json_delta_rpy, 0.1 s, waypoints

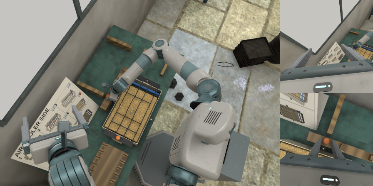R 605 -156 82, 34 5 -94, 16 -99 1, 43. L 576 199 818, 66 -44 -61, -69 -68 -24, 128. Base. Camera 308 267 1460, 8 -36 -93, -92 -39 7

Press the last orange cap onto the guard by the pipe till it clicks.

{"right": {"position": {"x": 3.7, "y": -0.3, "z": -9.1}, "rotation": {"roll": 0.5, "pitch": -0.2, "yaw": 0.8}}, "left": {"position": {"x": -0.3, "y": -0.1, "z": 0.1}, "rotation": {"roll": -0.2, "pitch": -0.5, "yaw": 0.5}}, "base": {"forward": -0.2, "left": -0.2, "turn_left": 0.0}}
